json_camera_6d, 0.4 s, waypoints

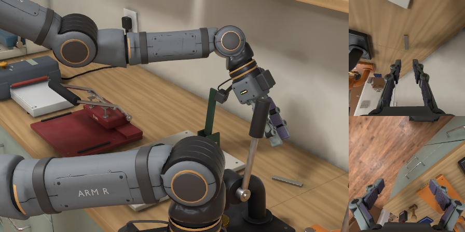R 30 271 765, 3 91 42, 19 -42 89, 106. L 226 40 1265, 48 87 7, 55 -36 75, 30. Camera 685, -3 -91 -42
{"right": {"position": [0.030, 0.271, 0.765], "rotation": [-0.982, -0.051, 0.183, 0.187, -0.416, 0.890], "gripper": 0.106}, "left": {"position": [0.226, 0.040, 1.265], "rotation": [-0.681, 0.326, 0.655, 0.550, -0.364, 0.752], "gripper": 0.030}}

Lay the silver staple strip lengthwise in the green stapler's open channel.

{"right": {"position": [0.031, 0.311, 0.784], "rotation": [-0.982, -0.049, 0.184, 0.187, -0.417, 0.890], "gripper": 0.106}, "left": {"position": [0.227, 0.080, 1.283], "rotation": [-0.680, 0.326, 0.656, 0.550, -0.365, 0.751], "gripper": 0.030}}
